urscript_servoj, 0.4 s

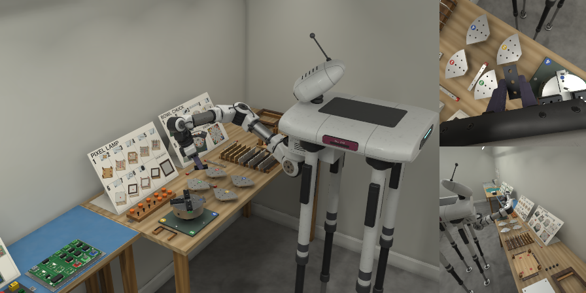R joints 15 112 -82 92 -52 115 -141, 601 229 1051, -30 -28 -91, -71 71 1, 24. Torso joints 581. Base. Camera -536 1693 2063, 51 -73 -45, -82 -57 -2
servoj([0.2664, 1.9569, -1.4364, 1.6043, -0.9099, 2.0148, -2.4663])
rq_move(200)
set_torso([0.581])
set_base([0.000, 0.000, 0.0000])

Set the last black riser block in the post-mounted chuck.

servoj([0.2676, 1.9566, -1.4360, 1.6036, -0.9099, 2.0158, -2.4678])
rq_move(252)
set_base([-0.026, 0.070, -0.0013])
